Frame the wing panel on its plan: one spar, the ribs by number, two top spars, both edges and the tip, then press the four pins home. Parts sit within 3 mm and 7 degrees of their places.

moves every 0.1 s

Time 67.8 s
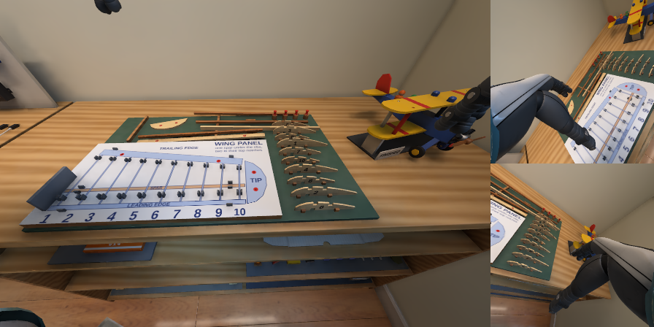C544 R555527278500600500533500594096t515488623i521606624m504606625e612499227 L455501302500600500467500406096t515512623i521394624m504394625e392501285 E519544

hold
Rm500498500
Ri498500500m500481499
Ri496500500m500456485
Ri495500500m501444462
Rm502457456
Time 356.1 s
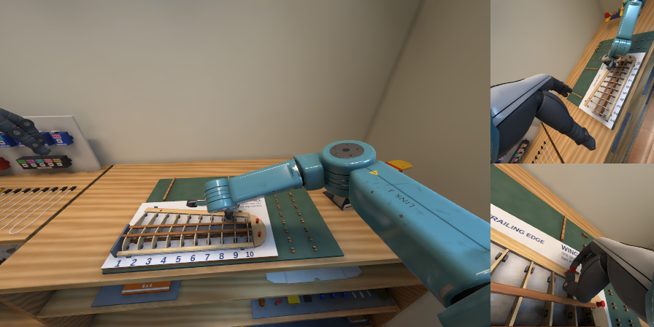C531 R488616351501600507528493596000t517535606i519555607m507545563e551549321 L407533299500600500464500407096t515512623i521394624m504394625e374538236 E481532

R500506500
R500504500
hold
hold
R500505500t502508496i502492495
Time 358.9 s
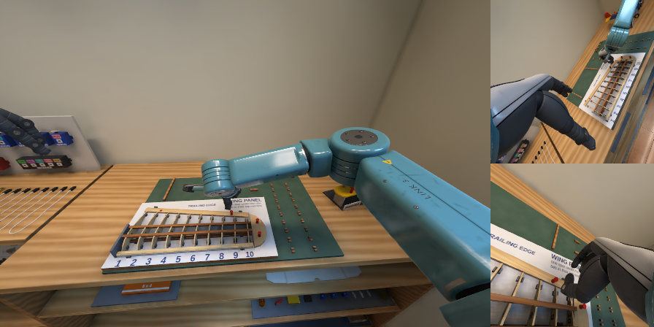C531 R488603351501600507528493596007t517531606i518562607m507544571e553542321 L407533299500600500464500407096t515512623i521394624m504394625e374538236 E481532

Rm500499504 B501501500
Rm500500502 B507506500
Rm500499501 B516514500
B522520500
B520518500
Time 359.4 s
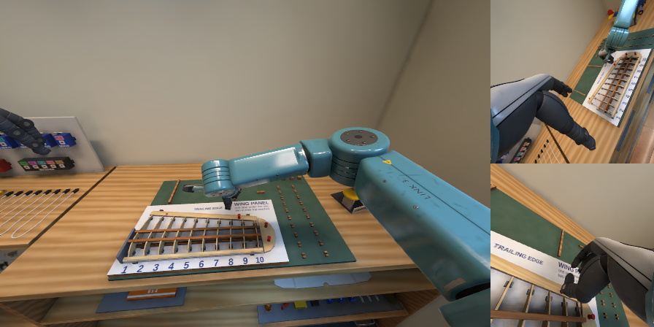C531 R489603351501600507528493596007t517531606i518563607m507543574e555542320 L407533298500600500464500407096t515512623i521394624m504394625e376538235 E481532

B510509500
hold
hold
hold
hold
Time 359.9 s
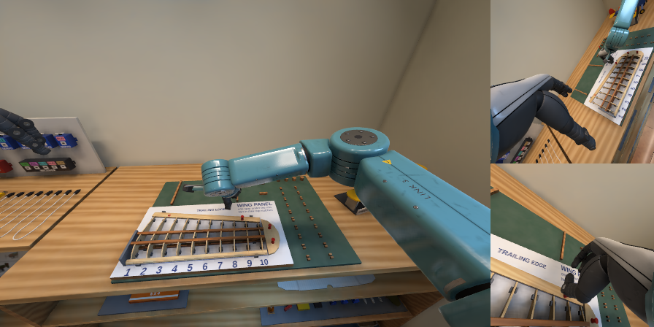C531 R488603351501600507528493596007t517531606i518563607m507543574e553542321 L407533299500600500464500407096t515512623i521394624m504394625e374538236 E481532

hold
hold
hold
hold
R507500508t500499500i499501500
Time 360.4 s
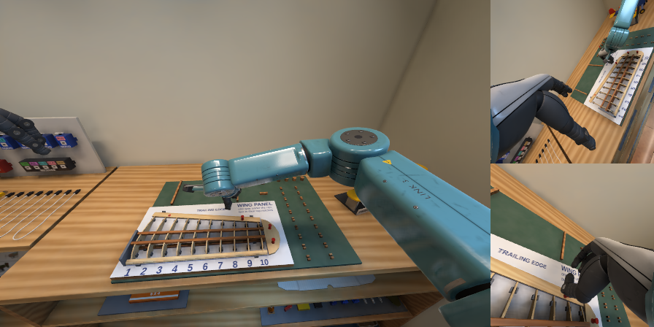C531 R489603351501600507528493596007t517531606i518563607m507543574e553542321 L407533299500600500464500407096t515512623i521394624m504394625e374538236 E481532

R515500516500499500500
R522500523500497500500
R526500529500495500500
R532500536501493500500e531499498
R537501541501490500500e537498495
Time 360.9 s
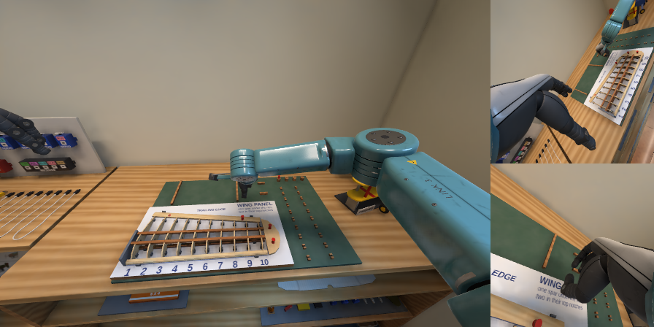C531 R502603367500600507519493598008t517531606i518563607m507543574e565542320 L407533298500600500464500407096t515512623i521394624m504394625e374538236 E481532

R540501543501487500500e536501494
R540502543501485500500e535502492
R540504543501483500500
R539504543501481500500
R539505543501480500500
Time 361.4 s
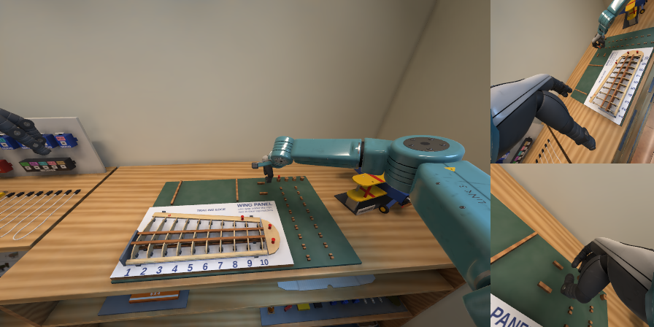C531 R523605390498600507489492599008t517531606i518564607m507543574e582544317 L407533299500600500464500407096t515512623i521394624m504394625e374538236 E481532

R538506541502479500500
R533509536502481500500
R526510529502485500500
R518512520502489500500
R512514513502492500500
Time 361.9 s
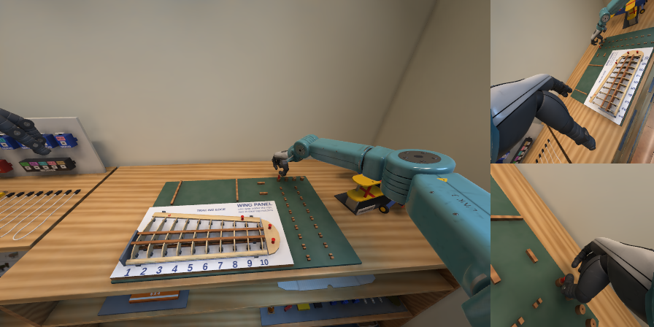C531 R538610406496599509462490592008t517531606i518564607m507543574e583551316 L407533299500600500464500407096t515512623i521394624m504394625e374538236 E481532

R506513507
R502509502500498499500
R499504500
hold
hold
hold
